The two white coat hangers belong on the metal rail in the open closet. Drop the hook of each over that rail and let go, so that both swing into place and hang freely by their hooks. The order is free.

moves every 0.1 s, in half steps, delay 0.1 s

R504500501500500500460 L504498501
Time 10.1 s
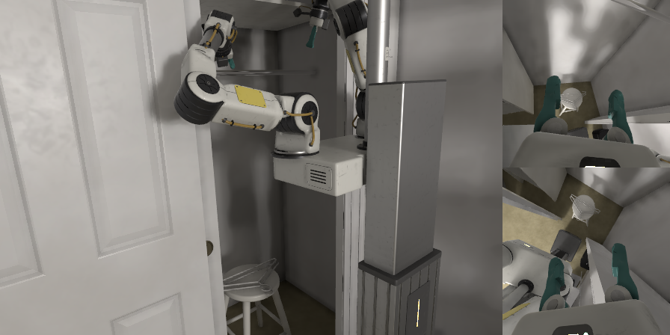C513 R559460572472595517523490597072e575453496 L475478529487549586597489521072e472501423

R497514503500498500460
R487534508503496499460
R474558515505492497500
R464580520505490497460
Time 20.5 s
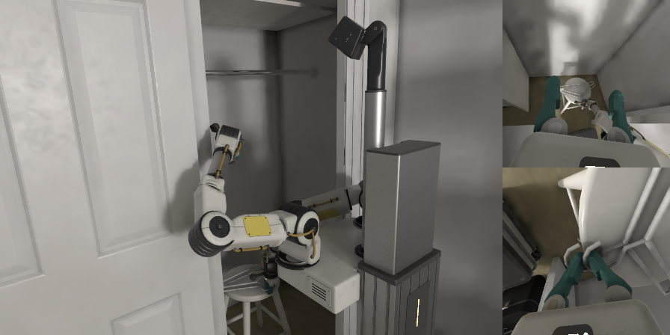C513 R509725577489598515444481581000e538612528 L475556529487549586597489521072e472578423

R496450507
R493440510503500505500
R489430515505498506500
R485422521506498508500
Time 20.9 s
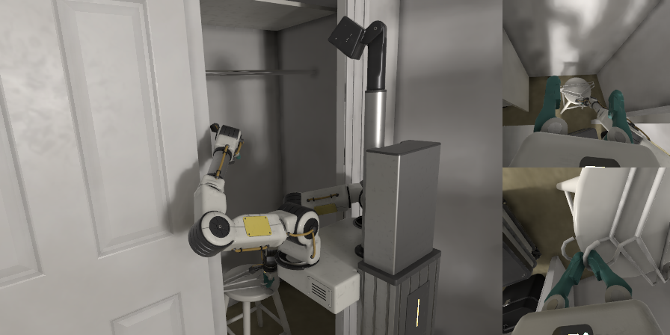C513 R507716579487598517445479581000e536602528 L475556529487549586597489521072e472578423

R480418529505500510500
R475414538507500511500
R469416547507500511500
R462420555507500511500
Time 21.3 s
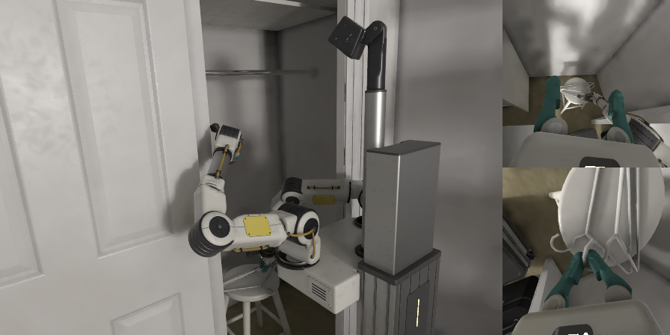C513 R503699585480596521446472579000e535588529 L475556529487549586597489521072e472578423

R458428562507500511500
R454438567507500511500
R451450569507500511500
R451458571507500511500
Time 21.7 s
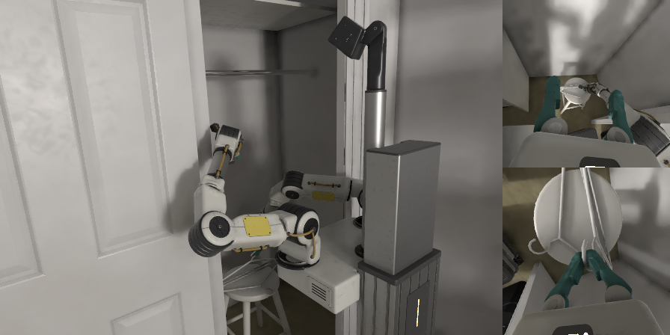C513 R494684597473593526448464577000e536584532 L475556529487549586597489521072e472578423

R450466572507500511500
R453474569505500510500
R458476560503500509500
R466474548504498508500
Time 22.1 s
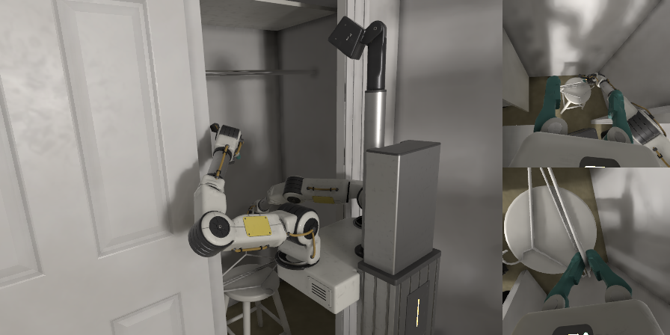C513 R484677612468590529451457576000e539592540 L475556529487549586597489521072e472578423

R480466529
R493462510
R498470499
hold
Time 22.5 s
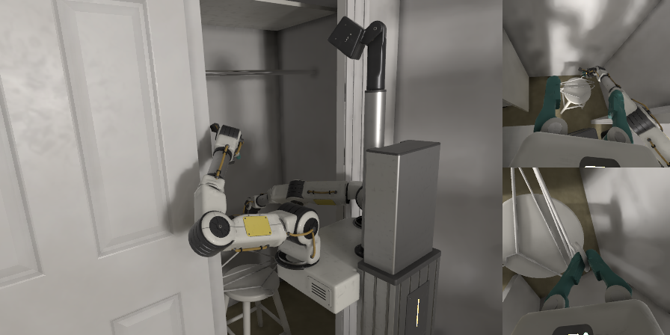C513 R479670619465588531451455575000e542596545 L475556529487549586597489521072e472578423

hold
hold
hold
hold
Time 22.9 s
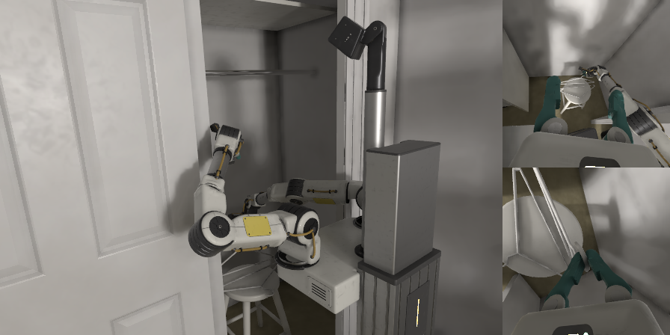C513 R479669619465588531451455575000e542595545 L475556529487549586597489521072e472578423

R504496499
hold
hold
R504498499
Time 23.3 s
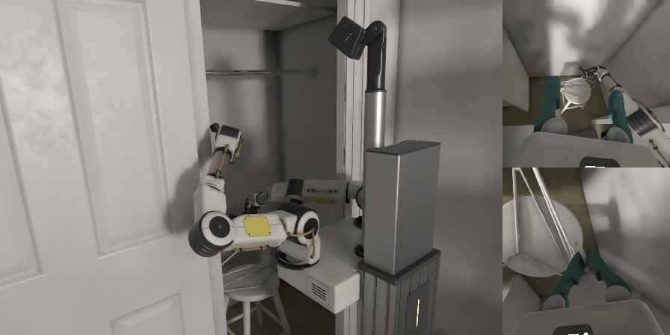C513 R479669619464588531451454575000e542594545 L475556529487549586597489521072e472578423

hold
hold
R503494499 L503494499
R503486499e501488503 L503486499e499488502
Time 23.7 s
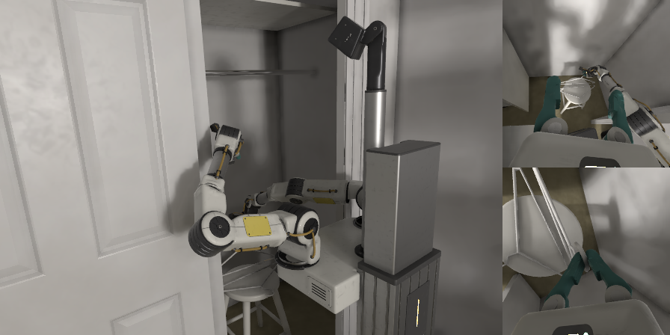C513 R479669619464588531451455575000e542594545 L475556529487549586597489521072e472578423

R503476499e501478503 L504476499e500478500
R502466501e501470503 L504468499e500468500
R502458501e500464500 L504460499e499462502
R503450499e498458499 L504452499e499456504
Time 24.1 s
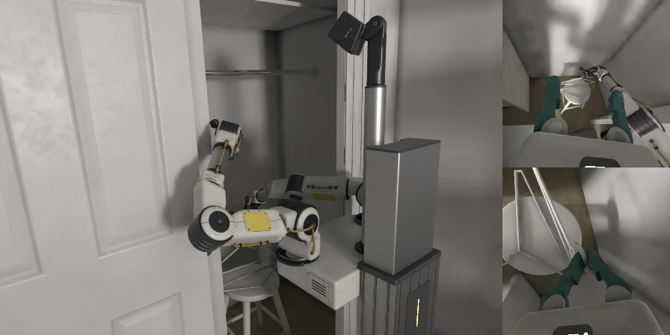C513 R479665619465588531451455575000e542590545 L475551529487549586597489521072e472574423

R503448499e499454497 L504448499e499454504
R503450499e500456500 L503450499e499456504
R503460499e501464503 L503460499e499462502
R503462499e502464501 L502460501e500462500
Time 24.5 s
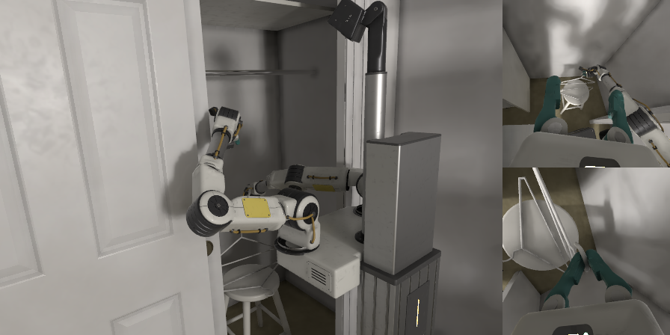C513 R479654619464588531451454575000e541580544 L475541529487549586597489521072e472565423

R503462499e500466500 L502462501e499464502
R503464499e500468500 L504464499e497466501
R503460499e501464503 L504462499e498462499
R502452501e502456501 L504454499e500454500
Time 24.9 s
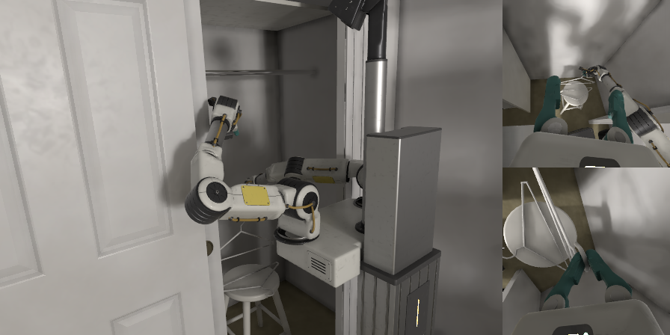C513 R479647619465588531451455575000e541572544 L475534529487549586597489521072e472557423

R504452501e500458500 L503454499e500456500
R504456499e500460500 L503456499e500458500
R503456499e500458500 L503454499e499458502
R503458499e501462503 L504460499e499462502
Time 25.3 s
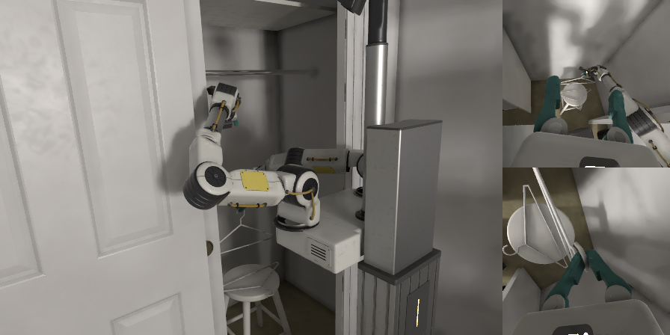C513 R479638619465588531451454575000e541563544 L475525529487549586597489521072e472548423

R503460499e501464503 L504462499e499464502
R503464499e502468501 L504464499e500464500
R503460499e500464500 L503458499e499460502
R504458499e500462500 L503458499e499460502
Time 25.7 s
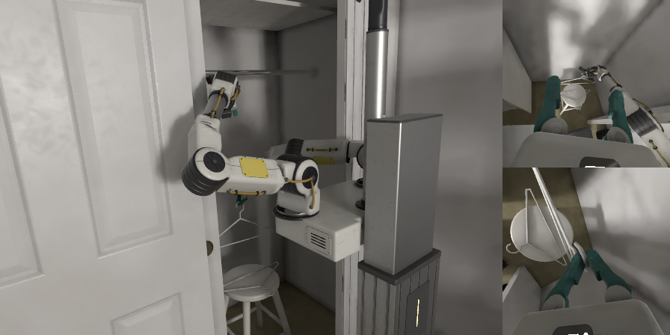C513 R479630619464588531451455575000e541555544 L475516529487549586597489521072e472540423

R503456499e500462500 L504458499e499460502
R503460499e501466503 L504462499e500462500
R503458499e501462503 L504458501e499460502
R504462499e501466503 L503462499e499464502
